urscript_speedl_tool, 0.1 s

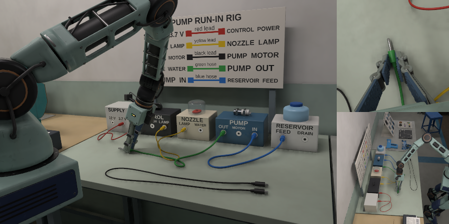R -170 393 1056, -38 90 20, 46 0 89, 15. Base. Camera 416, -2 25 97, 100 6 0

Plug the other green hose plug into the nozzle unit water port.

speedl(in_tool([0.014, 0.005, -0.032, 0.00, 0.00, 0.00]), a=5)
rq_move(241)
set_base([0.000, 0.000, 0.00])
